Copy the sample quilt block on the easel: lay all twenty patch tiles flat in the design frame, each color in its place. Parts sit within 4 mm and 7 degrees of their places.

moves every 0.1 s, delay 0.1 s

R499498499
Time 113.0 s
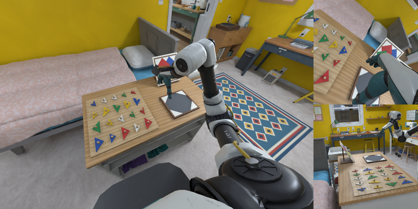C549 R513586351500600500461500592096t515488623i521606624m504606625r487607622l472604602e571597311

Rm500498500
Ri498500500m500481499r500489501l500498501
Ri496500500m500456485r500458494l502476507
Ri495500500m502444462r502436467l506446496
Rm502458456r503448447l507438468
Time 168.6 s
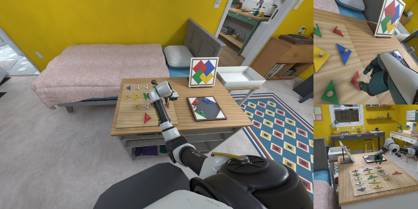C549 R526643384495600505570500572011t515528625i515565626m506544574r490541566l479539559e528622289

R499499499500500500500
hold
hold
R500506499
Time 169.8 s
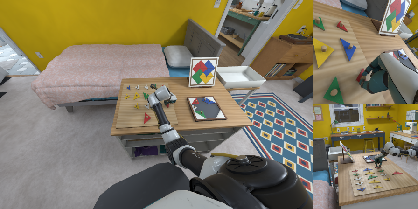C549 R526650384495600505569500573002t515534625i516559626m506544574r490541566l479539559e528623288

R500497498m500500499r500500499l500500499
R499491499m500500498r500500498
R500484499t500503499l500501498
R503478501500496500500
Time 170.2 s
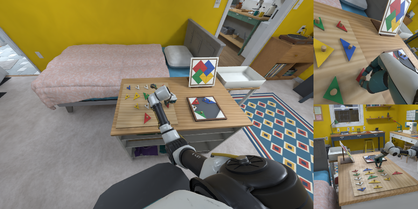C549 R526650384495600505569500573002t515534625i516558625m506544573r490541565l478539559e528623288

R509478501500491500500
R517479505500483500500
R525484507500475500500
R533489509500467500500
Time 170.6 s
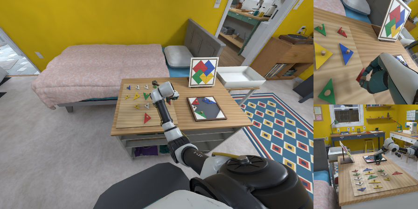C549 R529642385494600504560500580002t515534625i516558625m506544572r490541564l478540557e532623290

R538494510500461500500
R541496511500459500500
R542497510501459500500
R542498507501460500500
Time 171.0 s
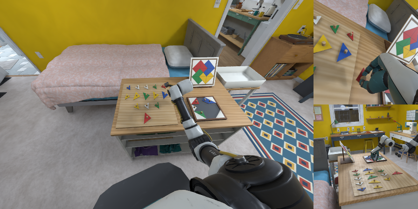C549 R543640389494600500514501599002t515534625i516558625m506544572r490541564l478540557e559620292

R543498503500461501500
R543498499500462501500
R543498494500464501500
R544498489500465501500
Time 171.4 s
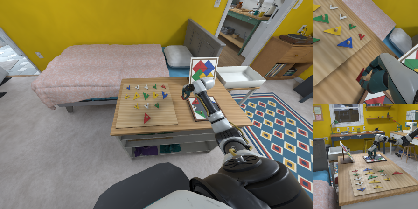C549 R560640391495600497461501592002t515534625i516558625m506544572r490541564l478540557e584606293

R543498486500468502500
R538499484500472502500
R530501485500476501500
R520507488500483500500
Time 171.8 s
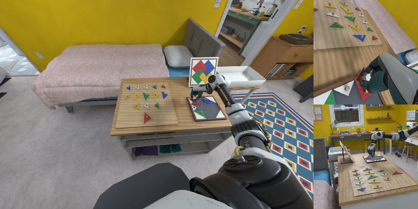C549 R576640386495600495425500566002t515534625i516558625m506544572r490541564l478540557e594594295

R512513492500490500500
R505511495500495500500
hold
hold
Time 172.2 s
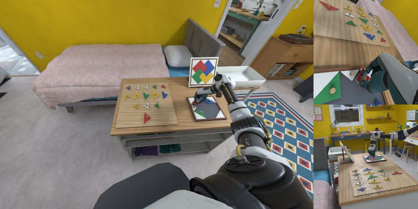C549 R582644383496600494415500552002t515534625i516558625m506544572r490541564l478540557e593593298

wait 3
R500498498
hold
hold
R498504498498500495500
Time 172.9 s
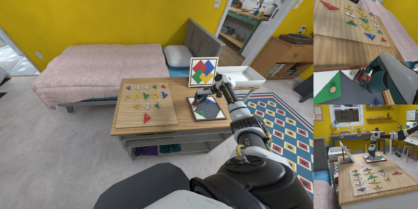C549 R583644383496600494414500552002t515534625i516558625m506544572r490541564l478540557e593593298

R498509498496500492500
R496510498497500493500
R499506499
R500504498
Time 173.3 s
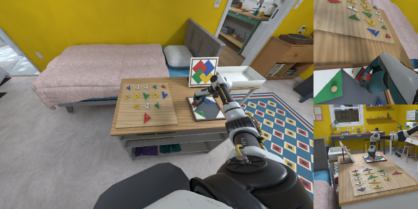C549 R583648383504599490415509552002t515534625i516558625m506544572r490541564l478540557e590595299

R500503498
R497503499
R495503499t501502499i500498500m500500499r500500499
Rt500501500i500499500
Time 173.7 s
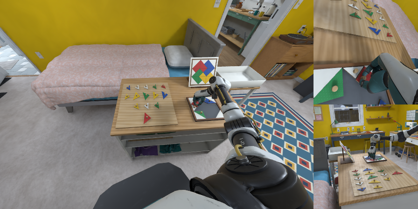C549 R582650383504599490415509552002t515534625i516558625m506544572r490541564l478540557e588596299

Rt500499500i500501500m500500501r500500501
Rt500497500i500504500m500500501r500500501
Rt500496500
Rt500497500
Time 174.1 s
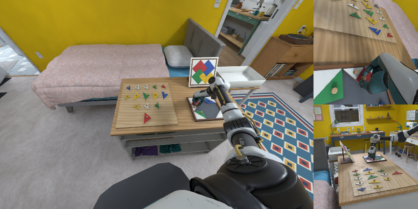C549 R582651383504599490415509552005t515532625i516559625m506544572r490541564l478540557e588596299

Ri499502500
Ri499502500
R499496499i499502500
R499488499i500502500
R499479498t500498500i500504500l500500501
R493475496499500501500m500500501r500500501
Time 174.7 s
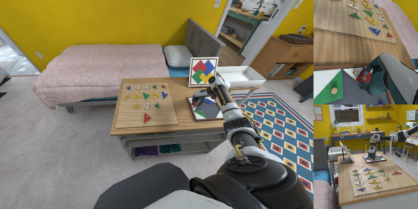C549 R581649383504599490415509552009t515530625i515562625m506544572r490541564l478540557e588596299

R485477493498500502500
R471483490496500503500r500500501l501500501
R459490486495500504500m500500501
R445495482493501506500r500500501
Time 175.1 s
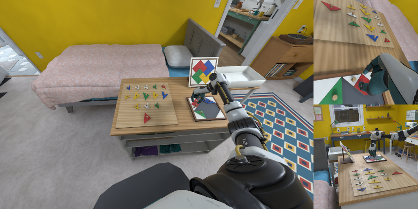C549 R576641381502599488415508551012t515528625i516565625m506544573r490541565l478540558e591595298

R436497479492501507500l500499501
R432499478491501508500
R432499478491500508500
R432499478491500508500
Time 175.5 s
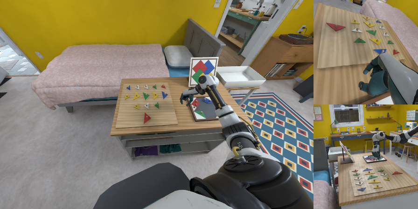C549 R552641374493597478415506552012t515528625i516565625m506544574r490540566l479539559e586602296

R432498478491501507500
R432498477491501507500
R432499478492501508500
R432499478492500508500
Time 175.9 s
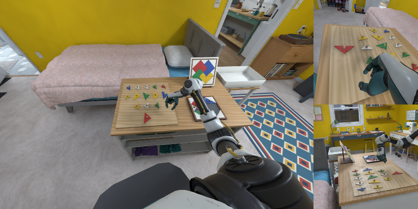C549 R524641365484593466415504552012t515528625i516565625m506544574r490540566l479539559e572612295

R434499478491500507500
R441499480492500506500
R452500484494501505500
R467506489496501504500
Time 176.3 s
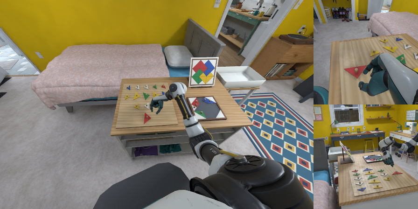C549 R498641356475586455414502552012t515528625i516565625m506544574r490540566l479539559e553620293

R480512493
R491510496499500501500
hold
hold
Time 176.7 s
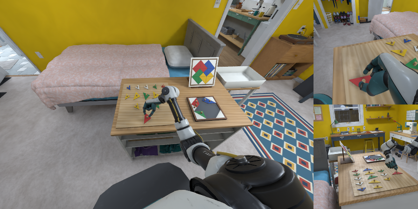C549 R489644354471583452415501552012t515528625i516565625m506544574r490540566l479539559e545623291

hold
R500505499
R500512499
R500514499
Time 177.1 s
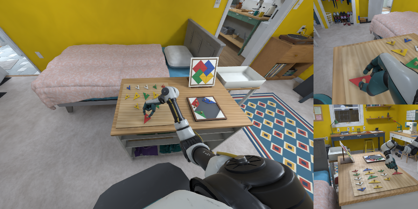C549 R489646354471583452415500552012t515528625i516565625m506544574r490540566l479539559e545623290

R500510499t500506500i500496500
hold
R500501498t500506500i500496500
Rt500505500i500495500
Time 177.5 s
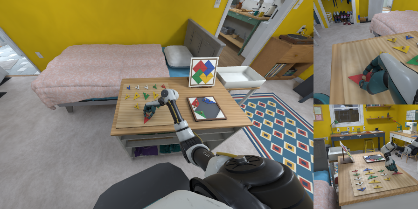C549 R489650353471583452415500552006t515533625i516562625m506544574r490540566l479539559e545623289

Rt500505500i500495500
Rt500505500i500495500
Rt500503499i500498499
Ri500498499m500500499r500500499l500501499
R499498499m500500498r500500498l500501498
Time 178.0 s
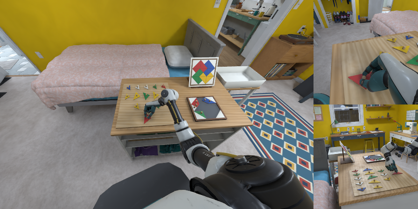C549 R489650353471583452415500552001t515536625i516559626m506544574r490540566l479539559e545623289

R499491499
R500484500m500499498r500500498
R506478501500503500500
R514478503500508500500
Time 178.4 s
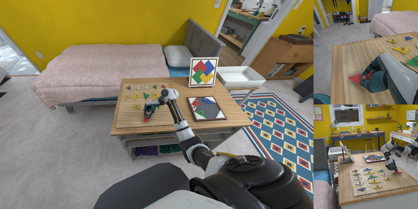C549 R489647354471583452415500552001t515536625i516560626m506544572r490540564l478540558e545623290

R527480507500516500500
R540485511500523500500
R552491515500530500500
R559496517500535500500
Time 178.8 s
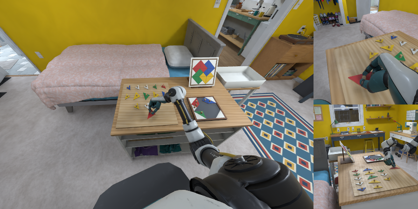C549 R499640357462583459427501568001t515536625i516559626m506543572r490540563l478540558e559622288

R562499518500537500500
R562499518500538500500
R561499518501538500500
R559498518501537500500
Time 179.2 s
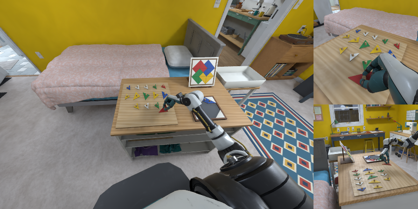C549 R522640365447583482468501595001t515536625i516559626m506543572r490540563l478540558e587614278

R558499517500536500500
R556499517500535500500
R557499518500536500500
R558499519501537499500
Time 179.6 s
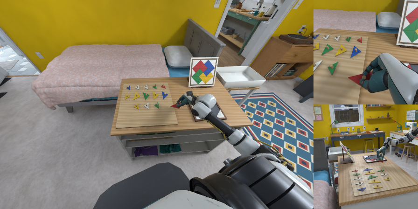C549 R545639373445583509517501599001t515536625i516559626m506543572r490540563l478540558e603601271

R560500519500538499500
R561500519500538499500
R561499520500539499500
R559499520500539499500
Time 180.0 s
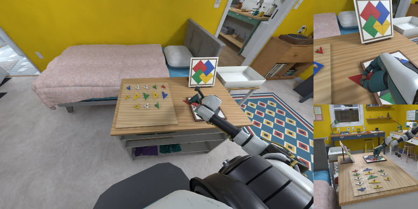C549 R569639382456583534562501578001t515536625i516559626m506543572r490540563l478540558e606597270

R552501517500534499500
R542503514500528499500
R529509509500520499500
R518514505500513500500
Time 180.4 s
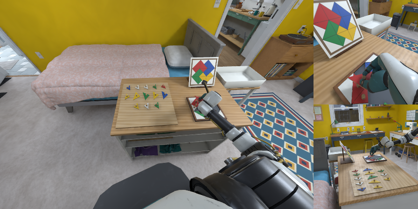C549 R591640390475583551590500543001t515536625i516559626m506543572r490540563l478540558e599604275

R508512501499507499500
hold
hold
hold
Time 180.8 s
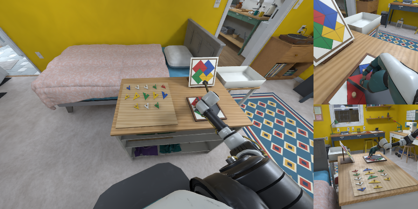C549 R596644391482583553595500532001t515536625i516559626m506543572r490540563l478540558e593609277

R498505499502503499500
R497511500504506498500
R496512500
R497507500
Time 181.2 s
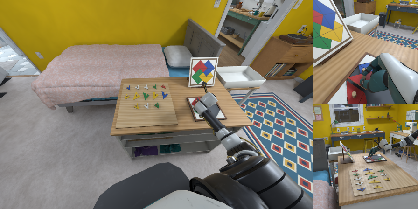C549 R595646392485582555596498528001t515536625i516559626m506543572r490540563l478540558e589612277

R499503499
R500504499
R500503500500499500500
R498502501500497500500t500502499
